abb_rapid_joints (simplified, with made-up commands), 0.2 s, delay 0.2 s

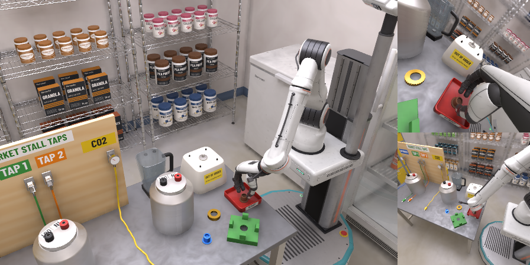R joints -27 19 131 -60 64 129, 442 48 57, 0 0 -100, 7 -100 0, 32, tips 21 40 176, 34 93 178, 9 93 177, -14 58 83, -32 59 75. Torso joints 463. Base. Camera 1150 932 1120, -40 -73 -56, -88 48 0
MoveAbsJ [-27.2,19.4,130.7,-60.4,64.3,128.9], v10, fine, tool0;
g_MoveTo 31.5;
Set_thumb [20.9,40.3,175.9];
Set_index [33.9,93.0,177.9];
Set_middle [9.1,93.2,177.3];
Set_ring [-14.0,57.9,83.0];
Set_little [-31.6,59.0,75.3];
Set_torso [462.9];
Set_base [0.0,0.0,0.0];

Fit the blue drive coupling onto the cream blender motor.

MoveAbsJ [-26.2,23.5,115.2,-57.4,78.0,119.2], v400, fine, tool0;
g_MoveTo 41.4;
Set_thumb [21.0,35.4,176.0];
Set_index [33.8,97.7,177.9];
Set_middle [9.1,97.7,177.3];
Set_ring [-13.9,57.5,91.2];
Set_little [-29.7,55.3,82.1];
Set_base [0.1,0.1,0.0];
